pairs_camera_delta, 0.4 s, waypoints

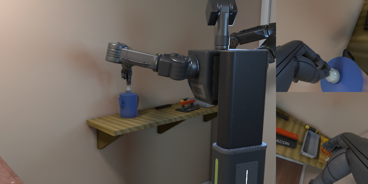R 521 -149 1928, 0 98 18, -34 -16 93, 81, tips 13 -10 103, 18 89 104, 3 90 105, -11 90 102, -24 88 86. L -56 -54 1885, 0 98 18, 7 18 -98, 0, tips 13 -36 104, 20 -42 106, 5 -40 104, -8 -34 50, -18 -34 46. Base. Camera 490, 0 -98 -18

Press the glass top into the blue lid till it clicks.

R: position x=+0 y=+0 z=+0 | L: position x=+0 y=-13 z=-5 grip=+7 thumb thumb_x=+0 thumb_y=+11 thumb_z=+1 index index_x=+3 index_y=-11 index_z=+1 middle middle_x=+0 middle_y=-14 middle_z=+2 ring ring_x=+0 ring_y=-1 ring_z=+2 little little_x=+0 little_y=+0 little_z=+1 | base forward=+0 left=+0 turn_left=+0.0
